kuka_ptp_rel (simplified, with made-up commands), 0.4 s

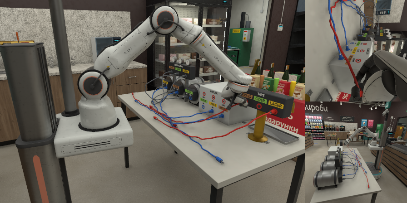R joints 12 44 88 -82 -62 11, 818 38 983, 77 12 -63, -15 99 1, 0, tips 24 51 155, 26 80 157, 9 61 105, -14 57 94, -30 55 85. Torso joints 591. Base. Camera 40 -839 1362, 28 91 -32, 95 -30 -1

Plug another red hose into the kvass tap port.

PTP_REL {A1 0.02, A2 -0.23, A3 0.03, A4 -0.14, A5 -0.06, A6 0.26}
SET_thumb({thumb_x 0.0, thumb_y 5.6, thumb_z -0.2})
SET_index({index_x 0.6, index_y -6.1, index_z -0.4})
